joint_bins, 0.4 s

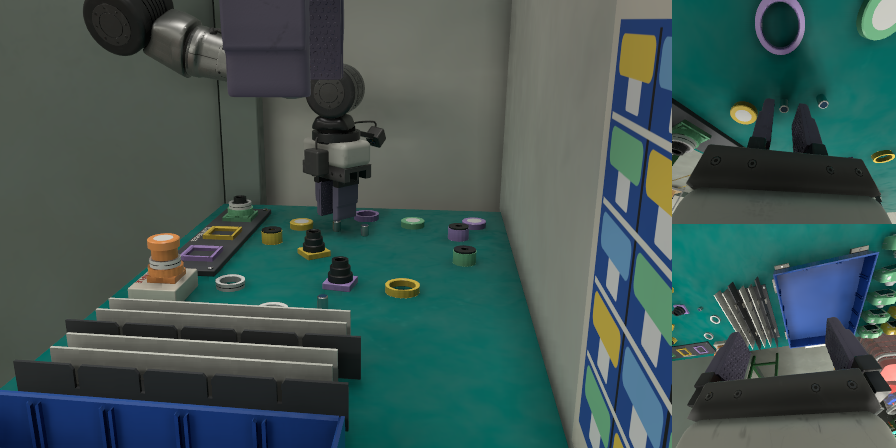R joints 28 46 -50 121 50 -98 57, 385 -229 280, 0 0 -100, 0 -100 0, 94. L joints -11 24 -6 89 23 -76 55, 313 364 36, 0 0 -100, 76 -65 0, 25. Torso joints 605. Base. Camera 467 -595 302, -15 95 -29, 99 16 -1

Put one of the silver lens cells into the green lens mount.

128 128 128 128 128 128 128 255 130 126 127 121 127 133 126 68 128 128 128 128
